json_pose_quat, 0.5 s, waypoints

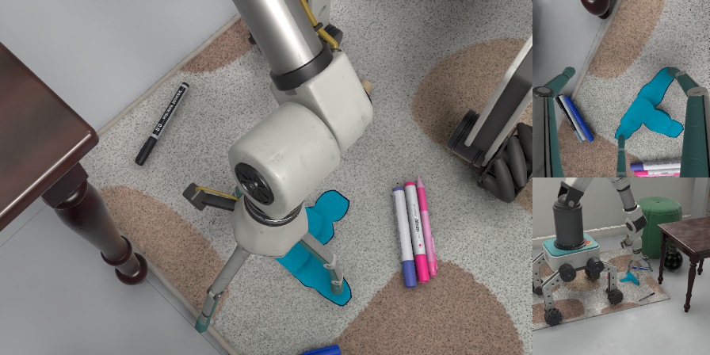R 507 -1 29, 15 -2 -99, -98 11 -15, 175, tips 0 -101 197, 87 51 197, -87 51 197. Base. Camera 662 149 916, -27 -23 -93, -60 80 -2
{"arm": {"position": [0.507, -0.001, 0.029], "rotation": [0.050, -0.664, 0.744, -0.055], "gripper": 0.175, "thumb": [0.000, -0.101, 0.197], "index": [0.087, 0.051, 0.197], "middle": [-0.087, 0.051, 0.197]}, "base": [0.000, 0.000, 0.000]}

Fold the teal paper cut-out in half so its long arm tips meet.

{"arm": {"position": [0.506, 0.001, 0.023], "rotation": [0.049, -0.661, 0.747, -0.057]}}
